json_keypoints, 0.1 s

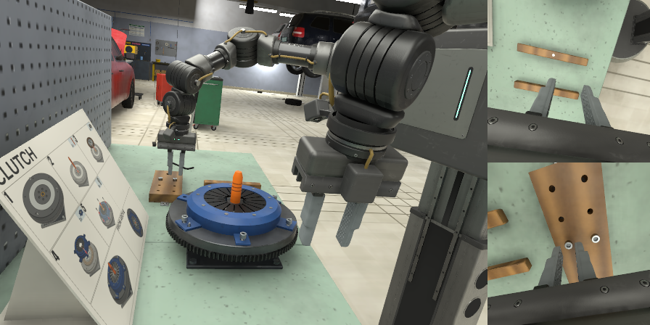R 559 -457 59, 0 0 -100, 96 -28 0, 20. L 526 216 212, -4 -17 -98, -97 25 -1, 40. Base. Camera 789 509 406, -41 -86 -29, -91 39 12
{"right": {"points": [559.2, -457.5, 178.8, 539.5, -451.7, 58.9, 578.2, -462.9, 58.8]}, "left": {"points": [530.5, 237.3, 330.1, 496.8, 224.1, 211.8, 554.8, 208.8, 212.2]}, "base": [0.0, 0.0, 0.000]}

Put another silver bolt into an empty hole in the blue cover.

{"right": {"points": [558.8, -456.6, 161.8, 539.6, -450.9, 41.8, 578.2, -462.1, 41.8]}, "left": {"points": [530.4, 237.3, 330.1, 496.7, 224.1, 211.9, 554.7, 208.9, 212.3]}}
